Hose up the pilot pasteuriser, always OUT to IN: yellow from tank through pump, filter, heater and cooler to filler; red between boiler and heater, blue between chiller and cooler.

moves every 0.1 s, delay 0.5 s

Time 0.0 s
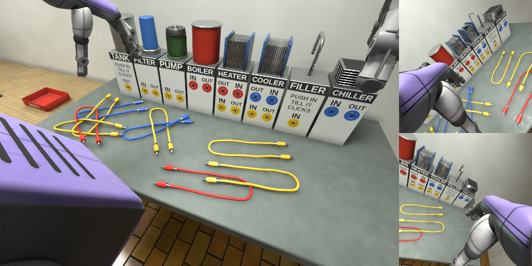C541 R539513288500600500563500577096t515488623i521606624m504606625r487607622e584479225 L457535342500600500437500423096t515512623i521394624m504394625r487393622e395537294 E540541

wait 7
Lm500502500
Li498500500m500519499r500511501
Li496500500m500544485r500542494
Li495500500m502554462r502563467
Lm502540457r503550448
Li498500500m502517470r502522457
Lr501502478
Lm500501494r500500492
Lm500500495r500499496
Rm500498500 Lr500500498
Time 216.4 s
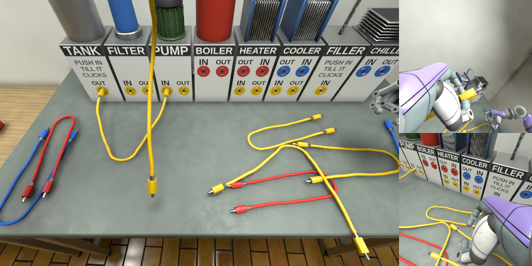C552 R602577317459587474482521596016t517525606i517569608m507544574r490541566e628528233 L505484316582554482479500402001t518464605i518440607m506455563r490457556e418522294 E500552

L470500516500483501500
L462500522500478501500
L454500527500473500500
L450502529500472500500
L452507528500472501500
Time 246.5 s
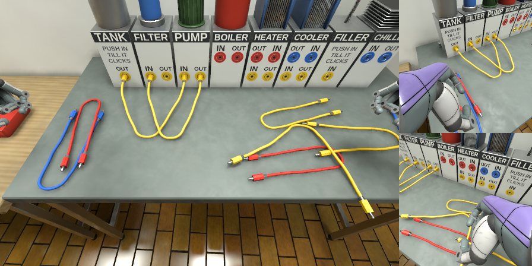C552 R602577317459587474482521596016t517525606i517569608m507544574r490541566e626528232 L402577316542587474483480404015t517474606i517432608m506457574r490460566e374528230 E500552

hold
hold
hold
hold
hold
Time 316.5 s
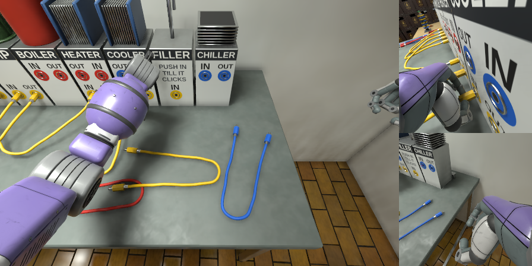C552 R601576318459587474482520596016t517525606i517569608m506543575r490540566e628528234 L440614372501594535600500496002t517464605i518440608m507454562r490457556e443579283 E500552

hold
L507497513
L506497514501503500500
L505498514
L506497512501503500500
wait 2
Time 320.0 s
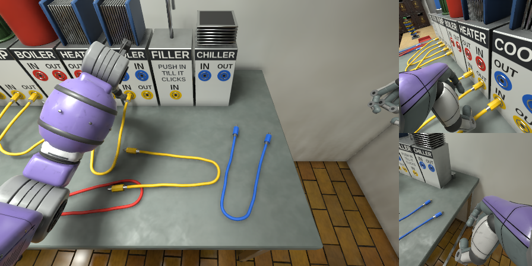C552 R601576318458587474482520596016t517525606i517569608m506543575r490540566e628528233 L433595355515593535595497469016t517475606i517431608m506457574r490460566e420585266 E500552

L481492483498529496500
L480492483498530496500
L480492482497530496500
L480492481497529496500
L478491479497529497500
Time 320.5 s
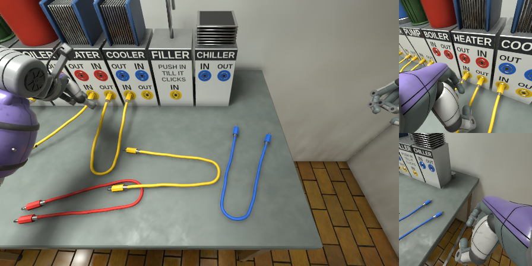C552 R601577318458587474482520596016t517525606i517569608m506543575r490540566e628528233 L423588343536591519564490424016t517475606i517431608m506457574r490460566e401579251 E500552

L475489475496530498500
L474487472496527498500
L476485472498517499500
L481486475499507500500
L489491485
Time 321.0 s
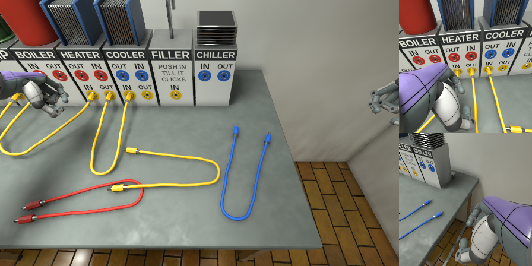C552 R601577318458587474482520596016t517525606i517569608m506543575r490540566e628528233 L413584332545589492515483402016t517475606i517431608m506457574r490460566e391570245 E500552

L496497495
hold
hold
hold
B499502500
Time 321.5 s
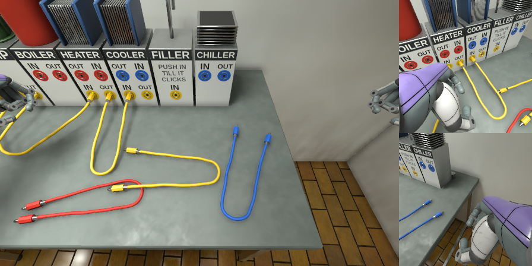C552 R601577318458587474482520596016t517525606i517569608m506543575r490540566e628528233 L401577318542587474483480404016t517475606i517431608m506457574r490460566e385563241 E500552

B497505500
B494510500
B492514500
B490517500
B489521500
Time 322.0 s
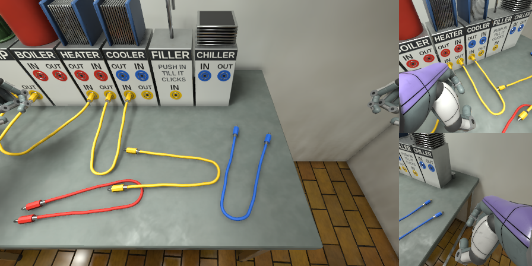C552 R601577318459587474482520596016t517525606i517569608m506543575r490540566e627528233 L400577317542587474483479404016t517475606i517431608m506457574r490460566e385562241 E500552

B487524500
B485527500
B483530501
B481533501
B480535500
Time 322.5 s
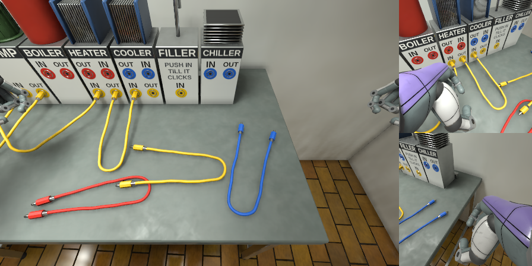C552 R601577318458587474482520596016t517525606i517569608m506543575r490540566e626528233 L400577317541587474483479404016t517475606i517431608m506457574r490460566e384562241 E500552

B480536500
B480537500
B479538500
B478539500
B478539501
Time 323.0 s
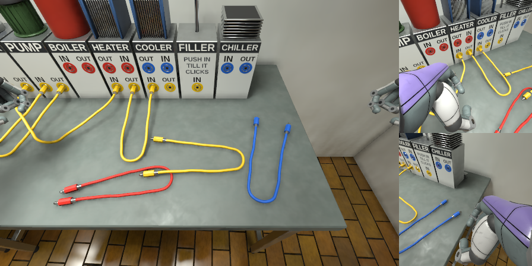C552 R601577318458587474482521596016t517525606i517569608m506543575r490540566e625528232 L400577317541587474483479404016t517475606i517431608m506457574r490460566e383562240 E500552

B478539501
B479538500
B480536500
B480535500
B482532500
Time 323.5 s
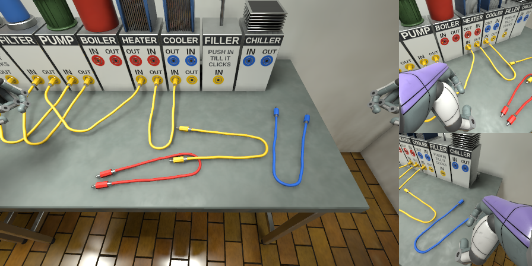C552 R601577318459587474482520596016t517525606i517569608m506543575r490540566e626528232 L400577317542587474483479404016t517475606i517431608m506457574r490460566e383562240 E500552

B483530500
B484528501
B486524501
B488521500
B491517500
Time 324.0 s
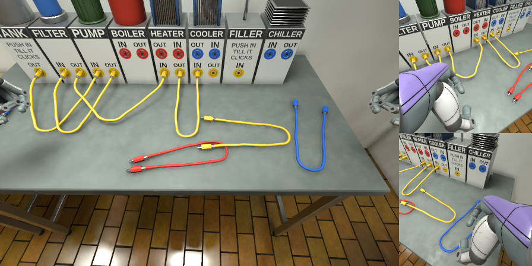C552 R601576318459587474482520596016t517525606i517569608m506543575r490540566e626528232 L400577317542587474483479404016t517475606i517431608m506457574r490460566e384563241 E500552

B493514500
B495510500
B496506500
hold
hold
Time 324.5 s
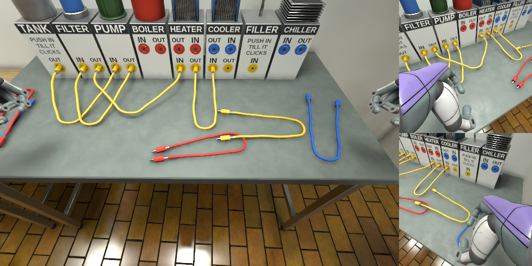C552 R601576318459587474482520596016t517525606i517569608m506543575r490540566e627528233 L400577317542587474483479404016t517475606i517431608m506457574r490460566e385563241 E500552

hold
hold
hold
hold
hold
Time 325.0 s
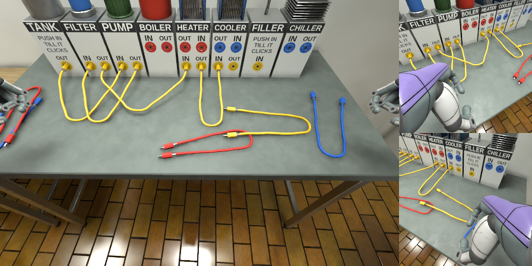C552 R601576318459587474482520596016t517525606i517569608m506543575r490540566e628528233 L400577317542587474483479404016t517475606i517431608m506457574r490460566e385563242 E500552

R489507505
R475514510501500501500
R461521516503499501500
R451526521504499502500
R445528523504499503500
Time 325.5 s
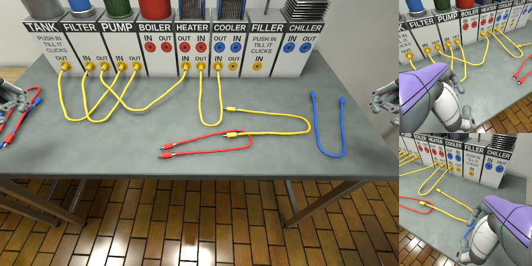C552 R601577318459587474482520596016t517525606i517569608m506543575r490540566e628528233 L400577317542587474483479404016t517475606i517431608m506457574r490460566e385563241 E500552

R446527523505499503500
R446527523506499503500
R444529523506499504500e486519533
R446531523506499504500
R448531522506500504500
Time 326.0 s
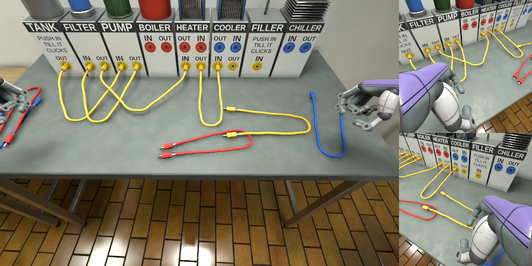C552 R582587326457587477481516597016t517525606i517569608m506543575r490540566e626534243 L400577317542587474483479404016t517475606i517431608m506457574r490460566e385562241 E500552

R453533518505500504500
R462531513504500503500
R473528508503500501500
R483522504
R492513501
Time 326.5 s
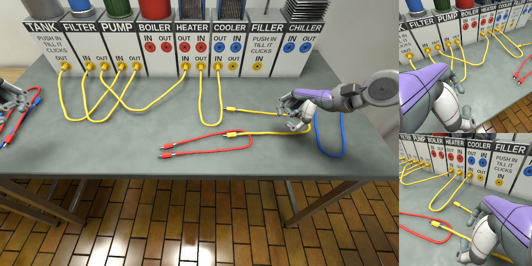C552 R553602338451586484477506597016t517525606i517569608m506543575r490540566e617545261 L400577317541587474483479404016t517475606i517431608m506457574r490460566e385562241 E500552

hold
hold
hold
hold
hold
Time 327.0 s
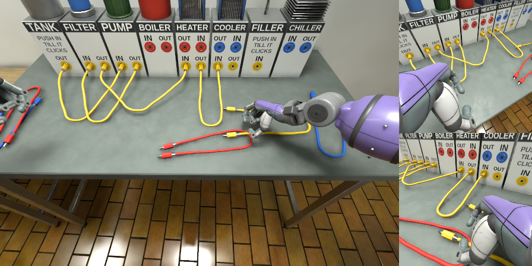C552 R536616343449585488477500597016t517525606i517569608m506543575r490540566e610554268 L400577317541587474483479404016t517475606i517431608m506457574r490460566e385562241 E500552

R501500500
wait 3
R492503498504500495500i500499499
R484506495508500490500t500505499i501494498m500500498r500500499
R480506494509500489500t500502500i500498500m499500500r500501500e494508503
R483506495509500490500t500505499i500496499m500500499r500500499e493512502
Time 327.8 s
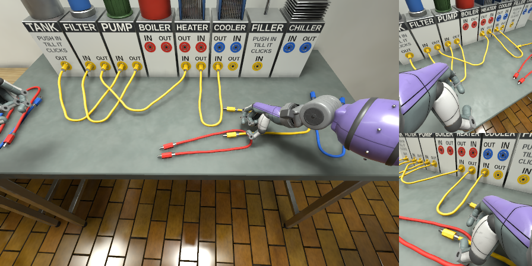C552 R536617343449585488477500597016t517525606i517569608m506543575r490540566e610554268 L400577317542587474483479404016t517475606i517431608m506457574r490460566e385562241 E500552

R489509497506500493500t501510496i502491496m500500497r500500497e494512500
R496512499t500499500i500499500m500500501r500499500e495509499
R500510500501500500500t500496502i499504502e497505499
R501508500r500500502
R501506499500499500500
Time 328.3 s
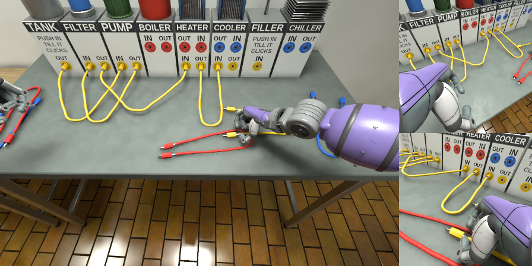C552 R530619341462592499476491597011t517528606i517566607m506543574r490541566e607557269 L400577317542587474483479404016t517475606i517431608m506457574r490460566e385562241 E500552

R500503498
R501504495500498500500
R502504492500497500500
R502504492
R501504493t498497501
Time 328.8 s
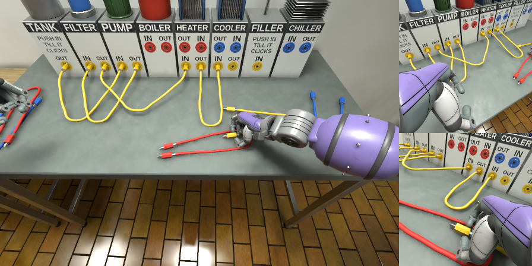C552 R529624341464593501476489596011t518528606i517566608m506543575r490540566e606560269 L400577317542587474483479404016t517475606i517431608m506457574r490460566e385563241 E500552

R501505496497500500500
R501506498494500501500t498496501
R501507500493499501500
R501506500493499501500t498496501
Rt498496501
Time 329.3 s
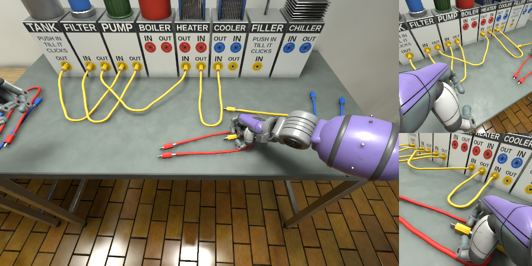C552 R529624339464593500473490596010t518530606i517566608m506543575r490540566e607559268 L400577317542587474483479404016t517475606i517431608m506457574r490460566e385563241 E500552

R501505499498500500500m500501500
Rt500502499i500498500
Rt501507498i501495499m500500497r500501498
Rt502511496i502491497m500500497r500500497
Rm500500497r500500497
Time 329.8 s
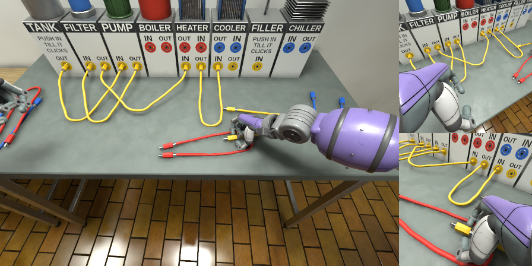C552 R529625339462592490472499596013t517527607i517566607m506543574r490540566e606557271 L400577317542587474483479404016t517475606i517431608m506457574r490460566e385563242 E500552

Rt500495502i499503502m500500503r500500503
Rt499493503i498505503r500500504
Rt499493503i498505503m500500502r500500505
Rt500497501i498505503m500500502
Rt500503500i499502502m500500501r500500502
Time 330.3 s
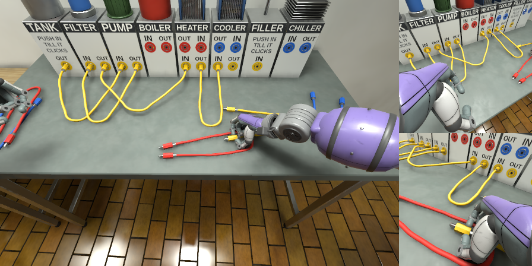C552 R529625339462592490472499596004t518534604i519562606m506544571r490540563e606557271 L400577317542587474483479404016t517475606i517431608m506457574r490460566e385563241 E500552

Rt501505500i500501501r500501500
hold
Rt500504499
Rr500500501
R500505499
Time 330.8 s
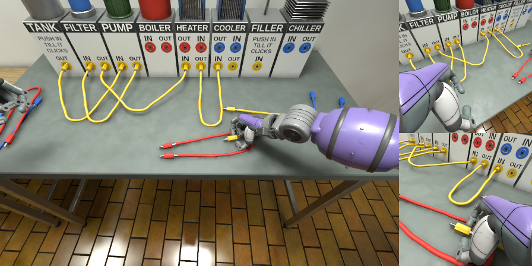C552 R529625338462592490472499596011t517528607i518565607m506543574r490540566e606557271 L400577317542587474483479404016t517475606i517431608m506457574r490460566e385563242 E500552

Rt500502500
hold
Rt500501500
Rt501508495i501490496m500500499r500500499
Rt502518488i503482490m500500497r500500497
Rt504524483i505476484m500500497
